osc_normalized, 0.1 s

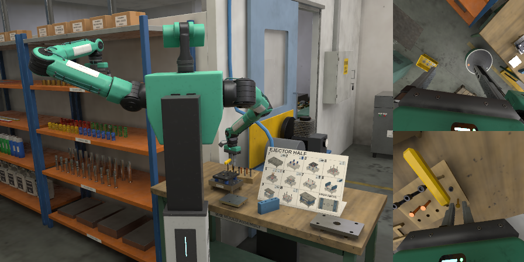R 704 -195 79, 0 0 -100, 68 74 0, 19. L 301 504 642, 0 0 -100, 0 -100 0, 110. Base. Camera -1424 -196 773, 97 11 -22, 10 -99 -4

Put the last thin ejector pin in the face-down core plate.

[0.003, 0.000, 0.001, 0.000, 0.000, 0.000, 1.00, 0.000, 0.000, 0.000, 0.000, 0.000, 0.000, -1.00, 0.000, 0.000, 0.000]
